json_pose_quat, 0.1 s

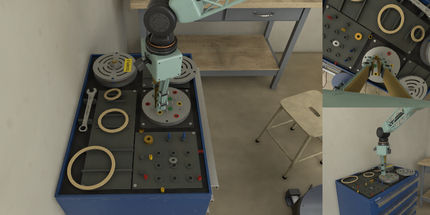R 986 -175 67, 2 0 -100, 39 -92 1, 8. Camera 991 469 763, -1 -67 -74, -100 1 0
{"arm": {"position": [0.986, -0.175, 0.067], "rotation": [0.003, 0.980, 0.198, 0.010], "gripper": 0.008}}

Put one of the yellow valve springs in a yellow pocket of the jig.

{"arm": {"position": [0.985, -0.175, 0.058], "rotation": [-0.001, 0.980, 0.198, 0.002], "gripper": 0.000}}
